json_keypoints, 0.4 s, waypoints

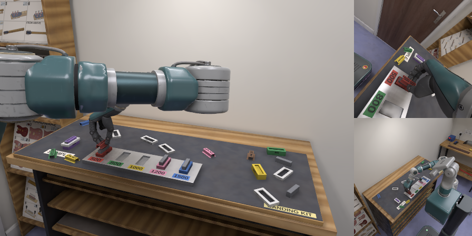R 428 -62 72, 0 0 -100, 0 100 0, 11, tips 15 32 124, 24 58 125, 7 58 126, -10 41 58, -22 42 52. Base. Camera -243 -544 456, 89 30 -36, 32 -95 1
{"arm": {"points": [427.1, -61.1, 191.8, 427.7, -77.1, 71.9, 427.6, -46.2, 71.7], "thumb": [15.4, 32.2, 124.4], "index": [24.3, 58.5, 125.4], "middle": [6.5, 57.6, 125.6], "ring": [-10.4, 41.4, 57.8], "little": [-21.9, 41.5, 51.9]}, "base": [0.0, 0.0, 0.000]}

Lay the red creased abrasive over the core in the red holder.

{"arm": {"points": [428.4, -62.8, 181.7, 428.7, -72.3, 61.6, 427.6, -52.3, 61.7], "thumb": [15.3, 40.8, 122.0], "index": [22.7, 54.7, 124.4], "middle": [6.1, 53.2, 123.8], "ring": [-10.5, 41.5, 57.7], "little": [-21.6, 41.6, 51.7]}, "base": [0.1, 0.0, 0.000]}
